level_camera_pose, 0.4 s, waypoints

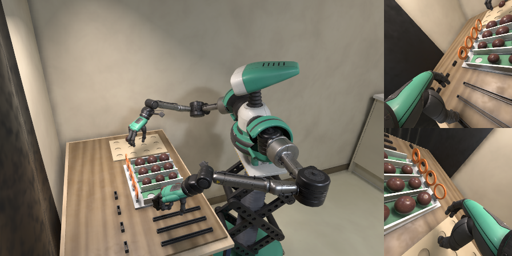R -265 722 1224, -5 100 -6, -63 -8 -77, 55, tips 15 11 124, 24 81 125, 6 82 125, -10 40 66, -22 39 59. L -53 703 717, -10 99 2, 97 10 -22, 71, tips 15 -4 125, 24 -90 126, 7 -89 125, -10 -40 66, -21 -39 59. Base. Camera 1681, 2 45 89, 100 -4 0
R434680556495600494437492423055t500500500i500500500m500500500r500500500l500500500 L487676429490599502597510478071t500500500i500500500m500500500r500500500l500500500 B500500500

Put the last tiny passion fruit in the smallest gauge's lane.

R413681591494600494434491425055i500501500l501500500 L487676429490600502597510478071r500500499l501500499
